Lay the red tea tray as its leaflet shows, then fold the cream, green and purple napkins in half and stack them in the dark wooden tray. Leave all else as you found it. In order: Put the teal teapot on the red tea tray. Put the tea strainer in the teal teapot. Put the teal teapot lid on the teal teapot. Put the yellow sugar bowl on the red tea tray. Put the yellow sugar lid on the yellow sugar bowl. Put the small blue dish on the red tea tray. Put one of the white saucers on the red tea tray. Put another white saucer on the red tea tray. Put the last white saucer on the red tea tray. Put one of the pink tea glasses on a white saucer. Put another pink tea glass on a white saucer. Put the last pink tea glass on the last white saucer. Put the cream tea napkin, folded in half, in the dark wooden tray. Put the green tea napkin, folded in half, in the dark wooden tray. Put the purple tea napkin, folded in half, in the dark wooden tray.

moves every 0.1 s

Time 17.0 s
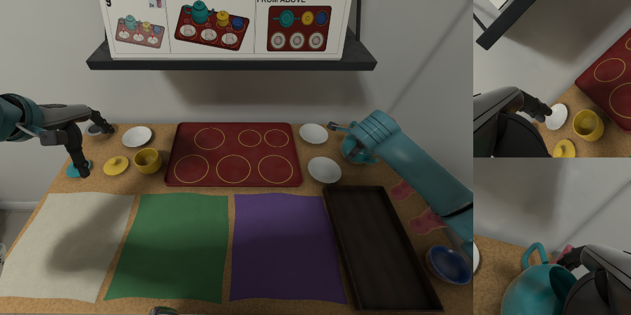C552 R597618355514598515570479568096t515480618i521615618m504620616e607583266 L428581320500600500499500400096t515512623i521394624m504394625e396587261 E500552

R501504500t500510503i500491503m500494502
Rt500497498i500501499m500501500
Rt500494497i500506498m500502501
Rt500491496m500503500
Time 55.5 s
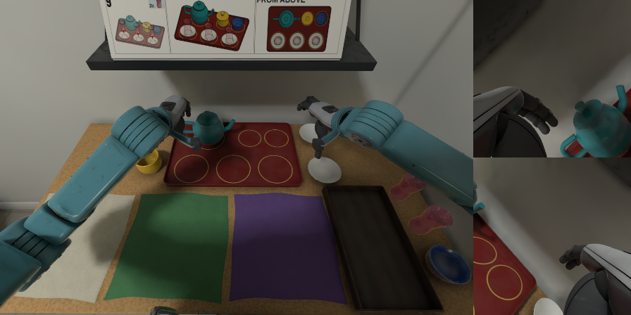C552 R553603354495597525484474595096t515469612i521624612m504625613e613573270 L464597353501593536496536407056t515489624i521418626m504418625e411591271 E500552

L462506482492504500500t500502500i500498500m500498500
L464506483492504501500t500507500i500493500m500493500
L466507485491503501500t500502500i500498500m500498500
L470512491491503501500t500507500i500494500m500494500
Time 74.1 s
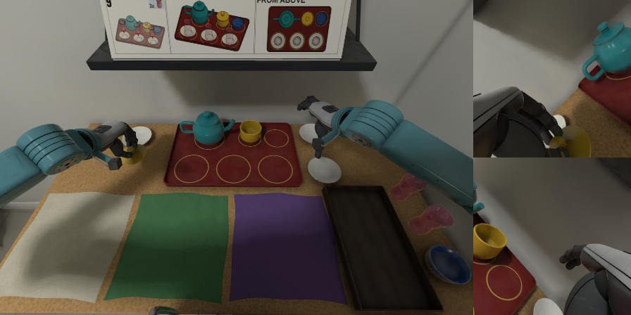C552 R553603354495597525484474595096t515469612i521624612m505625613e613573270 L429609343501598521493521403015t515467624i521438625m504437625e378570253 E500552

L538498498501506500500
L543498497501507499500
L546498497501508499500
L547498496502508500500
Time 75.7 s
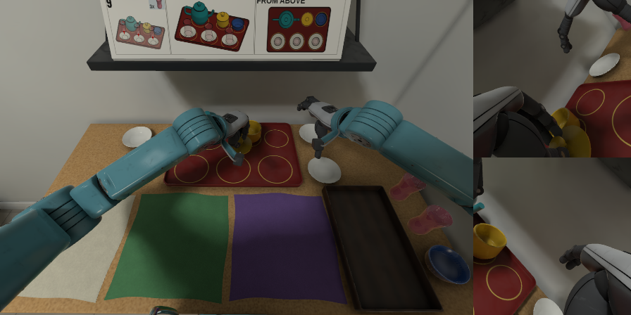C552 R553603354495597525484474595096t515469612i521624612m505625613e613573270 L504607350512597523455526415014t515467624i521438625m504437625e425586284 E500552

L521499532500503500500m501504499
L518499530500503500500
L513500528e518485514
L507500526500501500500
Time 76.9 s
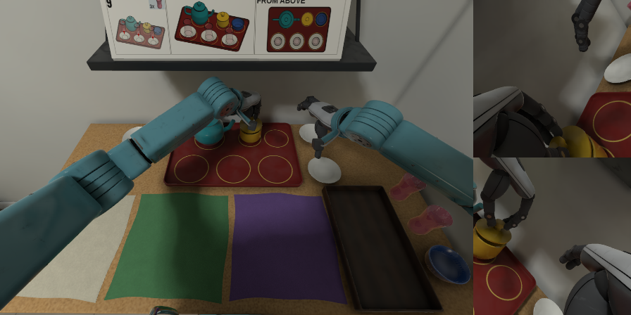C552 R553603354495597525484474595096t515469612i521624612m505625613e613573270 L513608373512597520450523416014t515467624i521438625m504437625e441574295 E500552

L500500501500500501500
L500501501499500501500
L500502501499500501500
L500503501499500501500
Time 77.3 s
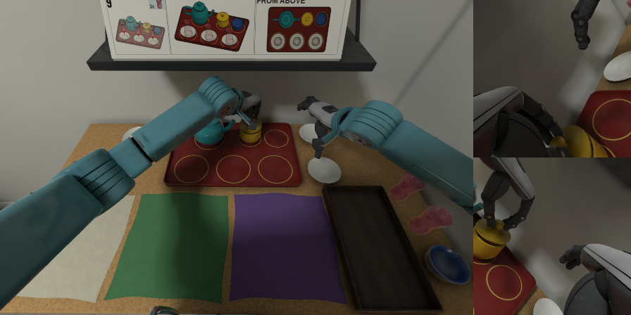C552 R553603354495597525484474595096t515469612i521624612m504625613e613573270 L513608373511598519450522416014t515467624i521438625m504437625e442574295 E500552

L501503501499500501500
L501503501499500501500
L500503501499500501500
L500503500
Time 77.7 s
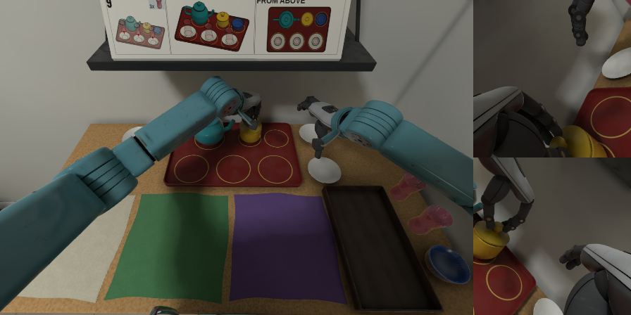C552 R553603354495597525484474595096t515469612i521624612m505625613e613573270 L513610373510598518450520416014t515467624i521438625m504437625e443573295 E500552

L500503500499500500500
L500504500
L500503500
L500504500
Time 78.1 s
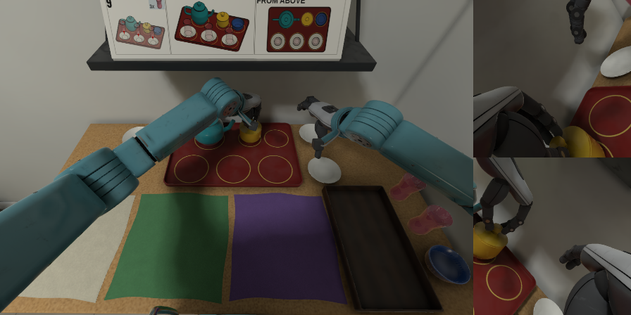C552 R553603354495597525484474595096t515469612i521624612m504625613e613573270 L514611373510598517450519416014t515467624i521438625m504437625e444573295 E500552

L499504500
L500500500
Li500504499m500504498
L500500500
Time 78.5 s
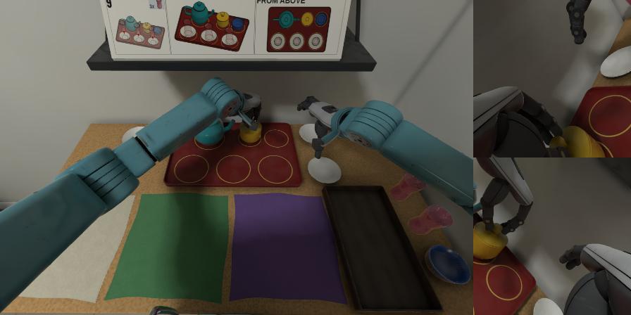C552 R553603354495597525484474595096t515469612i521624612m505625613e613573270 L514611373510598517450519416014t515467624i521438625m504437625e444573295 E500552

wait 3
Lt500495499i500503499m500503499
Lt500498500i500501500m500501500
Lt500501500i500499500m500499500
Lt500501500i500498500m500499500
Lt500502500i500498500m500498500
Lt500503500i500497500m500497500
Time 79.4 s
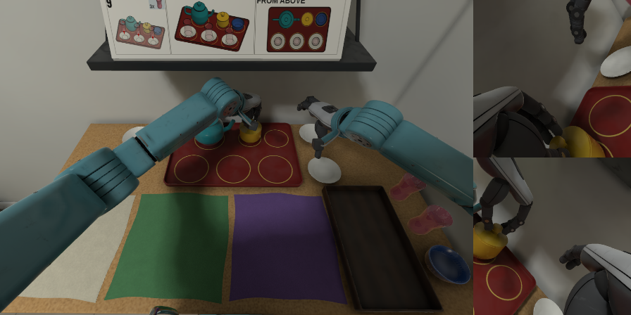C552 R553603354495597525484474595096t515469612i521624612m505625613e613573270 L514611373510598517450519416018t515468624i521436625m504436625e444573295 E500552

Lt500507500i500495500m500494500
Lt500509500i500492500m500493500
Lt500508500m500494500
hold
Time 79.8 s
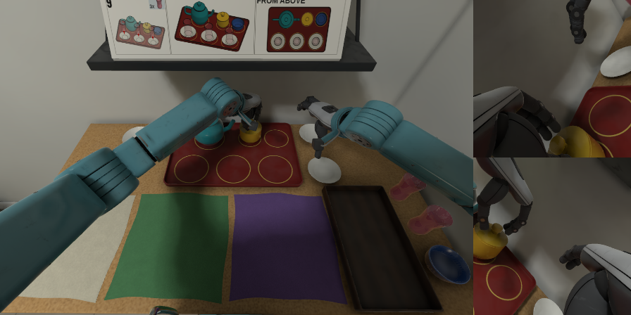C552 R553603354495597525484474595096t515469612i521624612m505625613e613573270 L514611373510598517450519416033t515477624i521429625m504428625e444573295 E500552

hold
hold
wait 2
L499497499502500499500t500501500i500499500
L499494498504499498500t500502500m500499500
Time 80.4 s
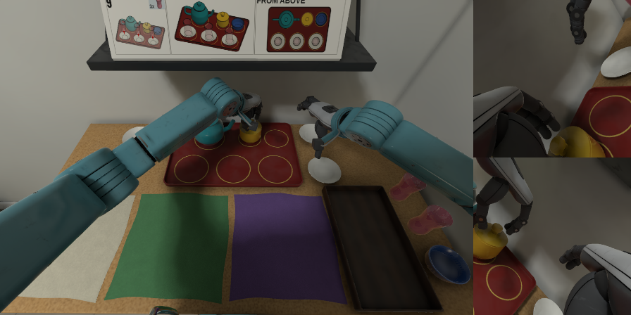C552 R553603354495597525484474595096t515469612i521624612m504625613e613573270 L513610373510598518450520416037t515479624i522427625m504427625e443574295 E500552

L499492496506499496500
L499490491507499496500t500503500i500497500m500497500
L497491479506498497500t500503500i500496500m500496500
L495492466504497497500m500497500
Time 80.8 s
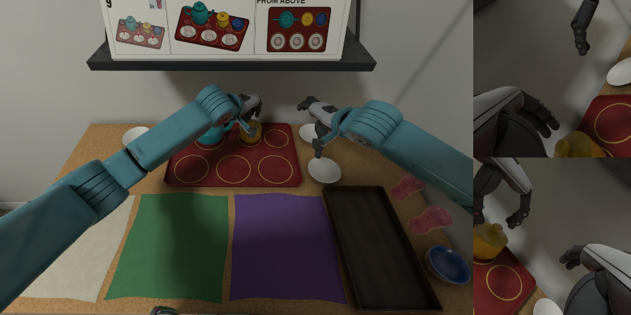C552 R553603354495597525484474595096t515469612i521624612m504625613e613573270 L513606369514595527453530417043t515482624i522424625m504424625e437579291 E500552

L491494458502495498500t500506500i500495500m500495500
L485496456501494499500t500503500i500498500m500498500
L473498465499493500500t500507500i500493500m500493500
L460500476498492501500t500502500i500498500m500498500e468507484
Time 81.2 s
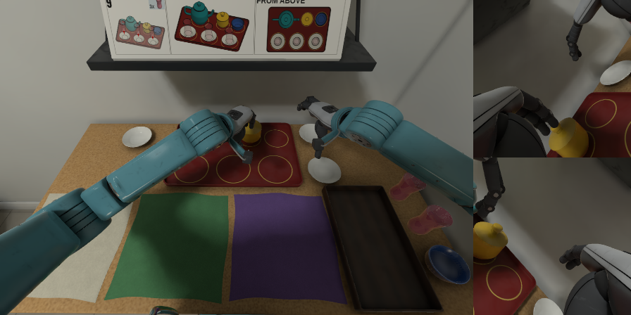C552 R553603354495597525484474595096t515469612i521624612m505625613e613573270 L506604352514594530461533414052t515487624i522420625m504420625e427588283 E500552

L454501481497492502500t500507500i499494500m500494500
L452501483496492502500t500502500i499499500m500499500
L452501484496491502500t500507500i500493500m500493500
L451502487496491502500t500502500i500498500m500498500
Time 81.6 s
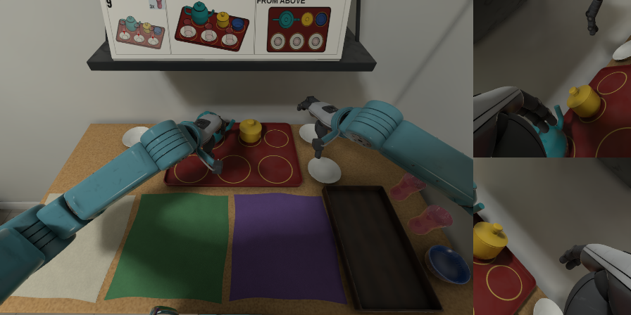C552 R553603354495597525484474595096t515469612i521624612m505625613e613573270 L485604344509596528472529409062t515492624i521415625m504415625e413589275 E500552

L450503495495493501500t500507500i500493500m500493500
L449505502495494501500t500502500i500498500m501498500e466487486
L449505504495494501500t500507500i500493500m501493500e467485487
L450505504496494501500t501502500i500498500m500498500e470485486
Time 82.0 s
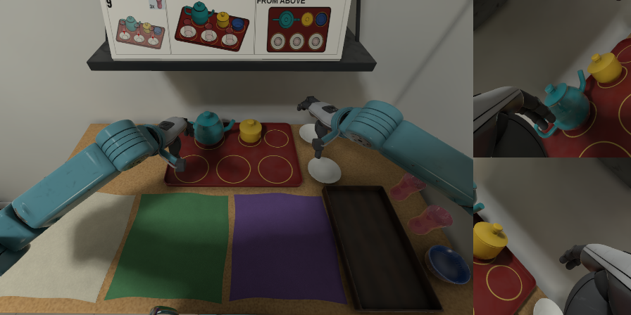C552 R553603354495597525484474595096t515469612i521624612m505625613e613573270 L463606343505597522481523405073t515497624i521409626m504409625e398585268 E500552

L450505505496494501500t501507500i500493500m500493500
L449505506496494501500t500503500i500498500m500498500
L450506506495494501500t500507500i500493500m500493500
L452506508495494501500t500503500i500498500m500497500
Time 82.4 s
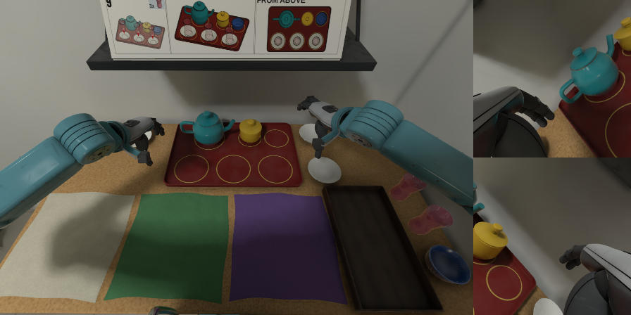C552 R553603354495597525484474595096t515469612i521624612m505625613e613573270 L444608345503598517488517402084t515503624i521404626m504404625e387578262 E500552

L458507517496495501500t500507499i500494499m500492500
L466508527497496501500t500507499i500494499m500492500
L473508531497496501500m500494500
L477507530497497500500
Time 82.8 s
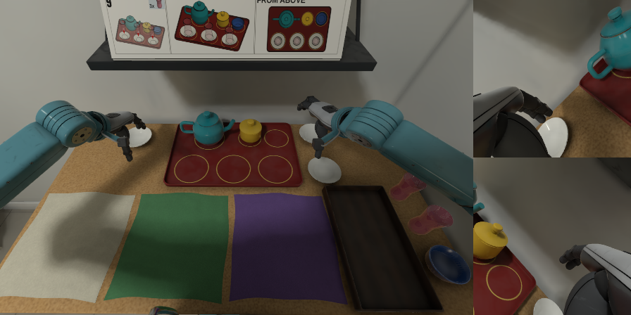C552 R553603354495597525484474595096t515469612i521624612m504625613e613573270 L426612355500599510496510401096t515512623i521395624m504394626e386575264 E500552

L481506526498498500500
L483506523499498501500
L486505520499498501500
L488504516499498500500
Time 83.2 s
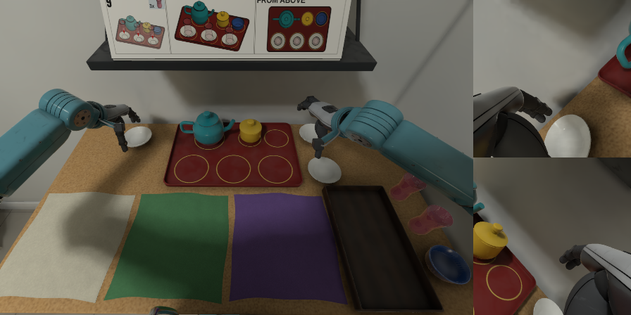C552 R553603354495597525484474595096t515469612i521624612m505625613e613573270 L419614364500600508498508400096t515512623i521394624m504394626e390574270 E500552

L493502509
hold
hold
hold
hold
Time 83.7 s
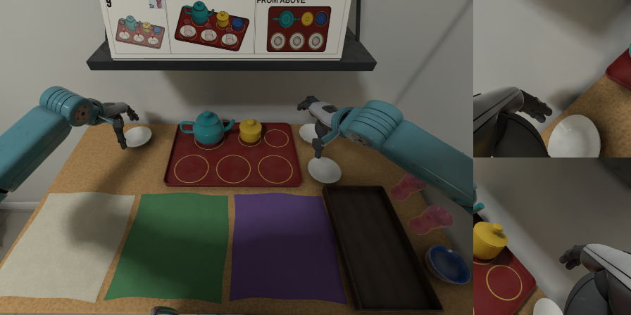C552 R553603354495597525484474595096t515469612i521624612m505625613e613573270 L416615368500600507500507400096t515512623i521394624m504394626e391574272 E500552

R500501500 L500501500
Re499497498 Le501495500
R500501500e498494497 L500501500e503491499
Re497491495 Le505490499
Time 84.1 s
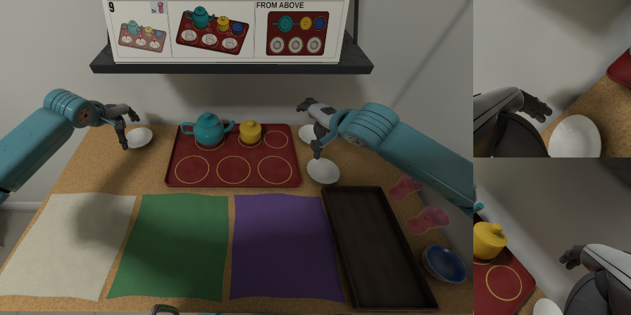C552 R553606355495597525484474595096t515469612i521624612m505625613e612575270 L416617369500600507500507400096t515512623i521394624m504394626e392575273 E500552

Re496490495 Le506490498
Re496489494 Le507487498
Re495488494 Le508486498
Re495487494 Le508486498
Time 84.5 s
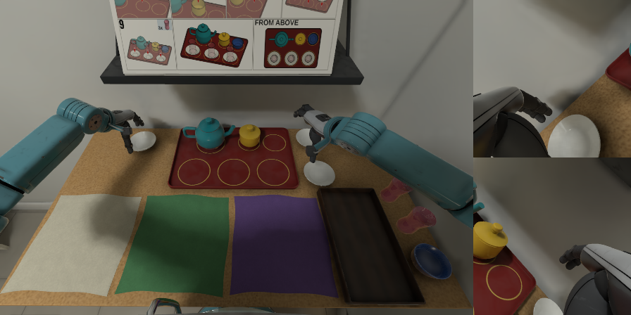C552 R553614358495597525484474595096t515469612i521624612m504625613e611578270 L416625372500600507500507400096t515512623i521394624m504394626e395578274 E500552

Re495487495 Le508486499
Re495487495 Le508486499
R500500500e495489496 L500500500e508487499
Re496491496 Le507490500
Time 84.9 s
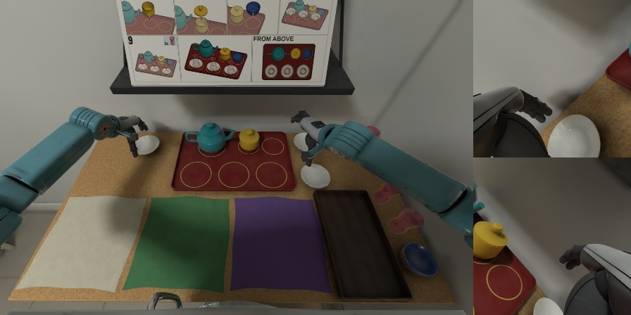C552 R553621360495597525484474595096t515469612i521624612m505625613e608580271 L416633374500600507499507400096t515512623i521394624m504394626e398579277 E500552

R500499500e497493498 L500499500e504493500
Re499496499 Le502495500
hold
hold
hold
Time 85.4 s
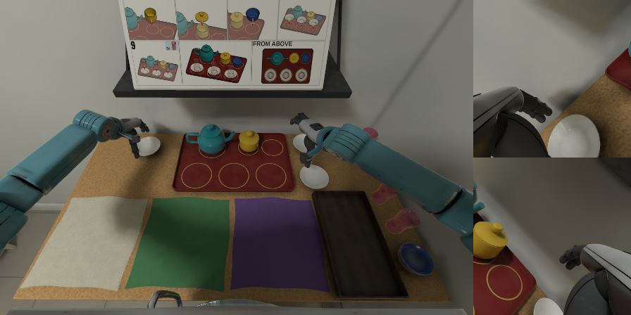C552 R553623361495597525484474595096t515469612i521624612m505625613e608580271 L416635375500600507499507400096t515512623i521394624m504394626e399579277 E500552

R500499500e498503498
Re492513493
Re486522489
Re482525488
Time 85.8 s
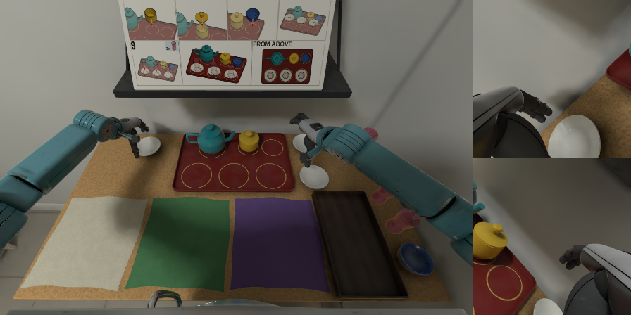C552 R553623361495597525484474595096t515469612i521624612m505625613e605585268 L416635375500600507499507400096t515512623i521394624m504394626e399579277 E500552

Re479524488
Re476523488
Re473523489
Re471522490
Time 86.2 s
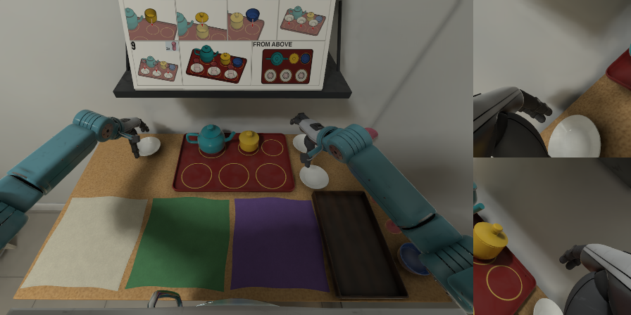C552 R553623361495597525484474595096t515469612i521624612m505625613e594595263 L416635375500600507500507400096t515512623i521394624m504394626e399579277 E500552

Re468520491
Re471515493
hold
hold
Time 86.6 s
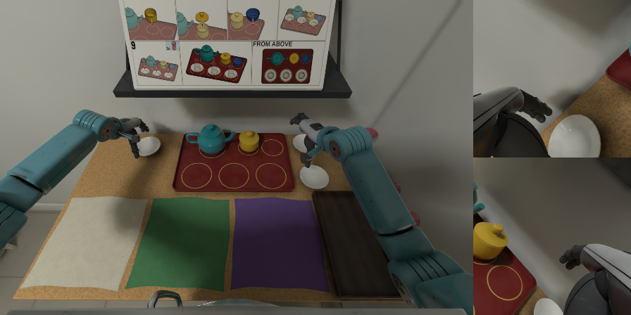C552 R553623361495597525484474595096t515469612i521624612m504625613e584602260 L416635375500600507500507400096t515512623i521394624m504394626e399579277 E500552

hold
hold
Rt500503502i500497503m500498501
Rt503508506i500492507m500494505
Rt500514509i500486510m500488509
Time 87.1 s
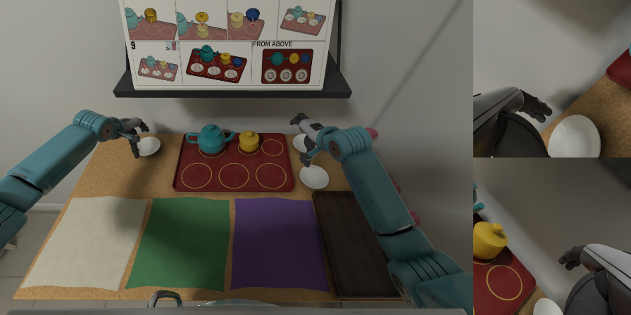C552 R553623361495597525484474595096t516472614i521621615m505623615e584601260 L416635375500600507500507400096t515512623i521394624m504394626e399579277 E500552

Rt500515509i500488508m500485510
Rt501511506i500489505m500487507
hold
Rt499503501
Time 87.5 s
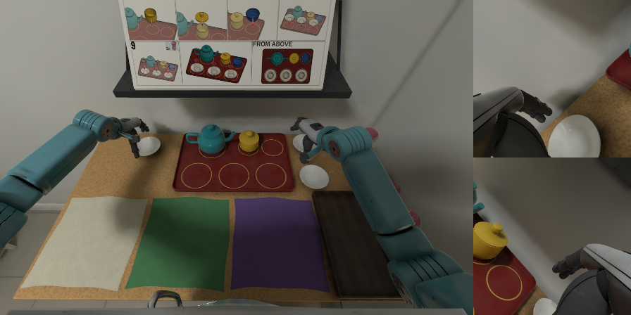C552 R553623361495597525484474595096t517486623i521604625m505607625e584601260 L416635375500600507500507400096t515512623i521394624m504394626e399579277 E500552

hold
hold
hold
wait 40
R502502493499503500500
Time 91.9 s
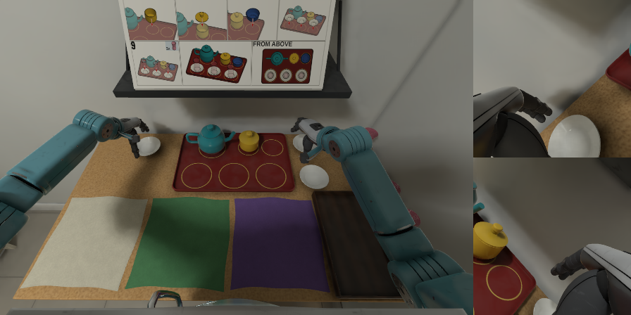C552 R553623361495597525484474595096t516488623i521602626m505606625e584601260 L416635375500600507500507400096t515512623i521394624m504394626e399579277 E500552

R505503485498506500500i500503499
R506504479498508500500
R508505475498510500500t500501500m500499500
R509507470496512500500
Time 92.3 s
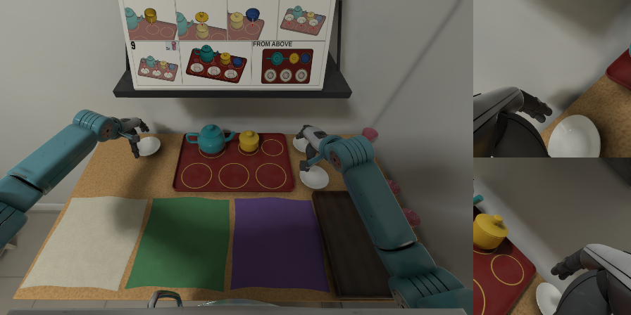C552 R556625353498597523495477597096t515488623i521602625m505606625e583605253 L416635375500600507500507400096t515512623i521394624m504394626e399579277 E500552

R510508466496513501500t500501500i500501499m500498500
R511508463496514501500
R512509461495515500500t500501501m500498500
R513509461495516500500
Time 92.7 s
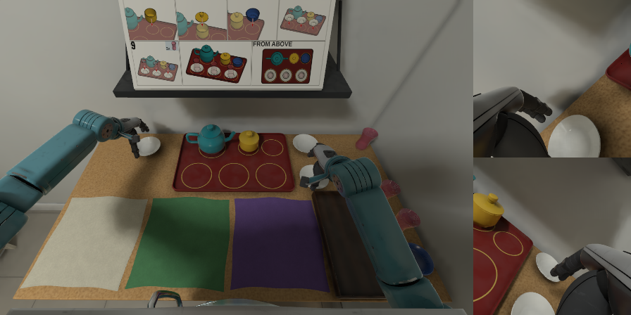C552 R560629337501599517516483597096t516489623i521599626m505604625e580609240 L416635375500600507500507400096t515512623i521394624m504394626e399579277 E500552

R513509460495516500500t500502501i500503499m500498500
R513509460495516500500
R513508461495515500500e495501470
R517506462496514500500e501498469
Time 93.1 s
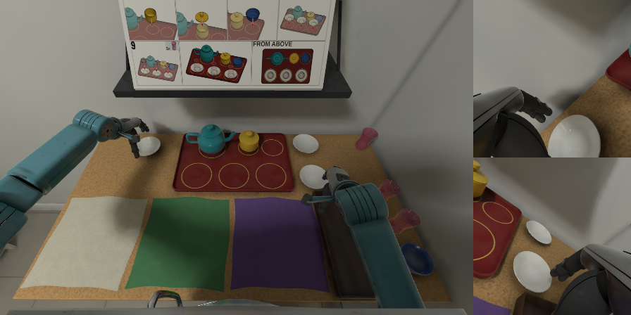C552 R566632319503599510538489592094t515491624i521599626m505602625e577610225 L416635375500600507500507400096t515512623i521394624m504394626e399579277 E500552

R519505465497512500500e502496470
R513503479499508500500 L500500500
R504501493
hold
